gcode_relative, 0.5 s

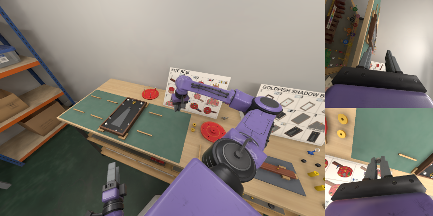R 409 -468 114, 11 -2 -99, 52 85 4, 15. L 369 -1 89, 90 -42 -8, 7 -3 100, 40. Base. Head -43 45. Camera 110 -56 624, 52 -48 -71, -68 -73 0

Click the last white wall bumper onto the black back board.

T1 G91 G1 X81.0 Y122.3 Z-6.6 A-0.7 B0.6 C14.6 S0.2
